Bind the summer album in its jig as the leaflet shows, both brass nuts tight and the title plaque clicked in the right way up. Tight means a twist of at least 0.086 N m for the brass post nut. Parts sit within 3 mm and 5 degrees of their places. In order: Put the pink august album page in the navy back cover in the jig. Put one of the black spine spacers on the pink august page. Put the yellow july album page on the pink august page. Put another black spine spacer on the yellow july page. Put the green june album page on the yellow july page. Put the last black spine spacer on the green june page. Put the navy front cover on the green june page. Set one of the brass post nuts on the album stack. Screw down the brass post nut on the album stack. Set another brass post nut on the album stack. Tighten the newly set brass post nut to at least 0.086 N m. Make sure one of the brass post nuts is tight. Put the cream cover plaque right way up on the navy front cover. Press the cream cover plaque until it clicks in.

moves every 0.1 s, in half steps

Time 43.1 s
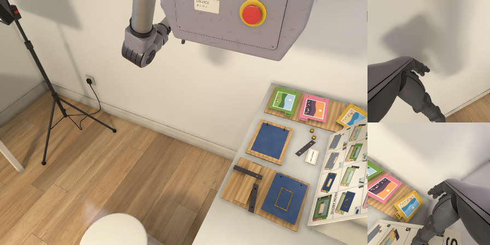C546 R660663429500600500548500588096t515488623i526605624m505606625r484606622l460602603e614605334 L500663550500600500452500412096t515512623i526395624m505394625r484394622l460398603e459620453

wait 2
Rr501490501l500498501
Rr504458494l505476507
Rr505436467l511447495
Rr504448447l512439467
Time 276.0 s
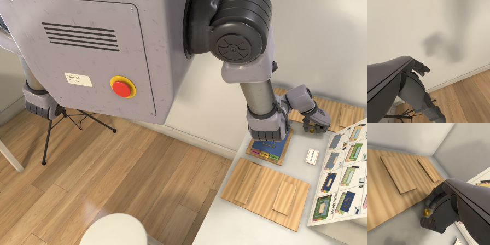C546 R622715443500600500600500502027t515526624i522568625m505567625r489540566l473538559e550637382 L408681517500600500471500404096t515512623i526395624m505394625r484394622l460398603e387638414

Rt500503500i500496500m500495500
Rt500503500i500496500m500495500
Rt500503500i500496500m500495500
Rt500503500i500496500m500494499
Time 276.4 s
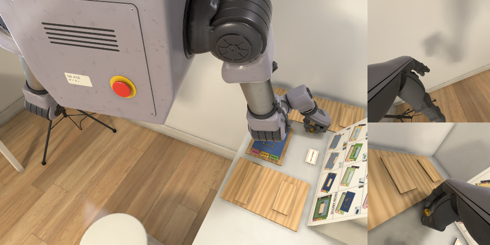C546 R622715443500600500600500502018t515530624i522563625m505561626r489540566l473538559e550637382 L408681517500600500471500404096t515512623i526395624m505394625r484394622l460398603e387638414

Rt500503500i500496500m500494500
Rt500503500i500496500m500495500
Rt500501500i500496500m500498500
Rt500499500i500495500m500501499
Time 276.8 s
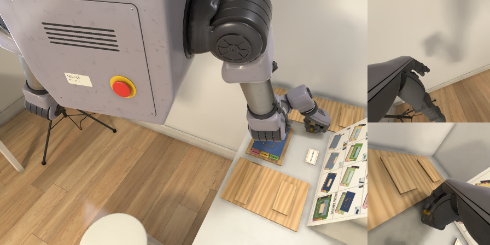C546 R622715443500600500600500502011t515531624i521559625m505557626r489540566l473538559e550637382 L408681517500600500471500404096t515512623i526395624m505394625r484394622l460398603e387638414

Ri500495500
Ri500495500m500501500
Rt501506499i500499499m500497499
Rt501511498i500499499m500495499r500500497l500500498
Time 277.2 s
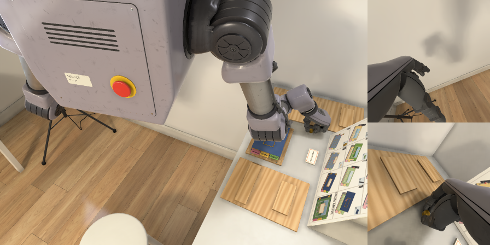C546 R622715443500600500600500502012t514529624i521555626m505557625r489540566l473538559e550637382 L408681517500600500471500404096t515512623i526395624m505394625r484394622l460398603e387638414

Rt501508498i500501499m500497499
Ri500498499m500497499r500500497l500500497
Rt500506499i500496499r500500497
Rt500507498i500495498m500496498r500500497l500500498
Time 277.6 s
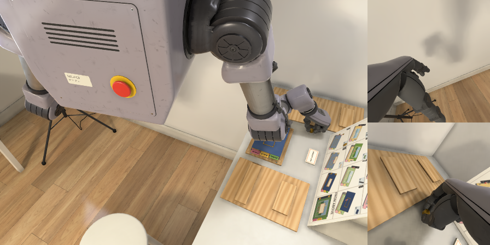C546 R622715443500600500600500502010t515532624i521557625m505557625r489540562l473538556e550637382 L408681517500600500471500404096t515512623i526395624m505394625r484394622l460398603e387638414

Rl500500498
Rt501508498r500500497l500500498
R500498500i500496499m500496499l500501498
R500494500
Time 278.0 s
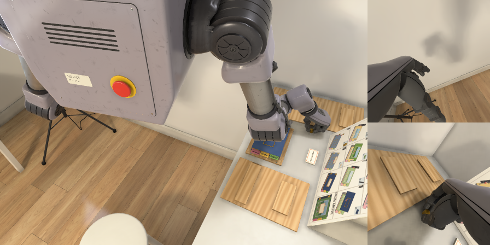C546 R622715443500600500600500502009t515532624i521556625m505556625r489540559l473538554e550637382 L408681517500600500471500404096t515512623i526395624m505394625r484394622l460398603e387638414

R500488500r500501498l500501498
R500484500
R500478500
R500472500t500508498m500496498r500502499l500501499
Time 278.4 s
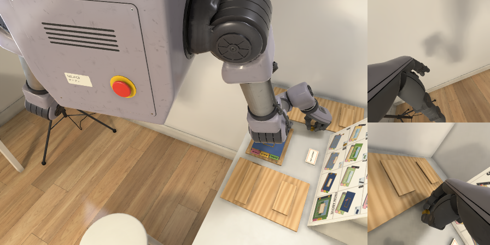C546 R622712443500600500600500502009t515532624i521556625m505556625r488541557l472539552e550637380 L408681517500600500471500404096t515512623i526395624m505394625r484394622l460398603e387638414

R500458500
R500444500
R498448500500494500500
R494472501500482500500t500509498m500495498
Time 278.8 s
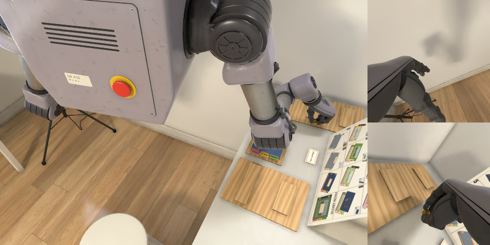C546 R622702443500600500600500504009t515532624i521556625m505556625r488543556l472540551e551638375 L408681517500600500471500404096t515512623i526395624m505394625r484394622l460398603e387638414

R486488502500466500500t500508498m500496498
R478494505500452500500
R473492506500442500500
R471490506500434500500m500495498
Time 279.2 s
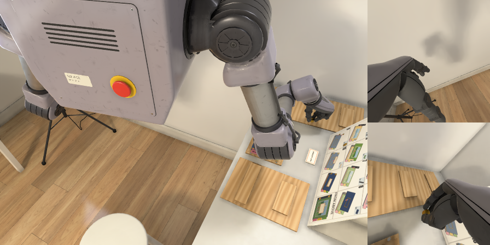C546 R618700444500600500595500531009t515532624i521556625m505556625r488543556l472540551e552638366 L408681517500600500471500404096t515512623i526395624m505394625r484394622l460398603e387638414

R469492506500432502500t501510497
R469492506502432502500t501511497i500495498m500494497
R469494506502430502500
R471494506500428500500i500494498
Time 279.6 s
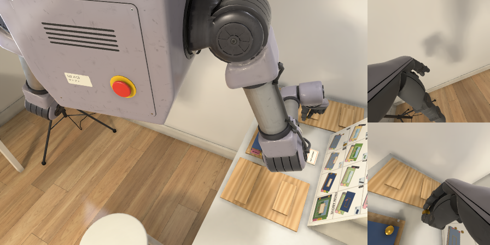C546 R610698445500600500563500577008t515533624i521556625m505556625r488543556l472540551e555636356 L408681517500600500471500404096t515512623i526395624m505394625r484394622l460398603e387638414

R471494506500430500500
R469494506500430502500
R467496507500428502500
R469496508500428502500
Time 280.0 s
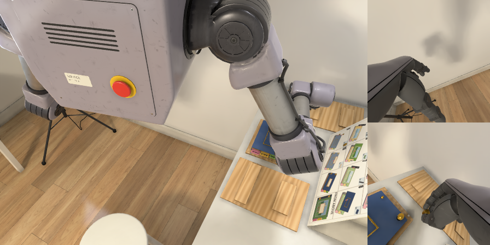C546 R604697446501600500516500599008t515532624i521556625m505556625r488543556l472540551e562633353 L408681517500600500471500404096t515512623i526395624m505394625r484394622l460398603e387638414

R469498508500430502500
R469498506500430502500
R469498506500430502500
R469498508500428502500
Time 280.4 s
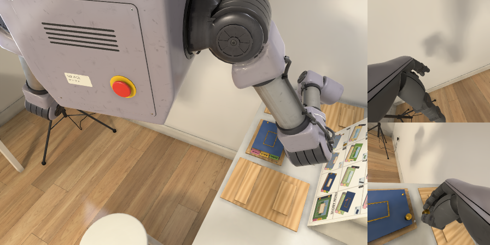C546 R597696448501600500465500594008t515532624i521556625m505556625r488543556l472540551e567630358 L408681517500600500471500404096t515512623i526395624m505394625r484394622l460398603e387638414

R469502508500428502500
R467502509498428502500
R467502507498428502500
R469502508498430500500
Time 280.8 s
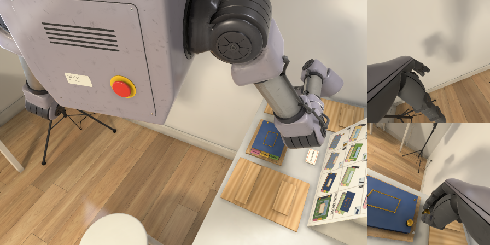C546 R590697450500600501423500563008t515532624i521556625m505556625r488543556l472540551e567630371 L408681517500600500471500404096t515512623i526395624m505394625r484394622l460398603e387638414

R469504506498430500500
R467504509498430500500
R467506509498430500500
R467506507498430500500
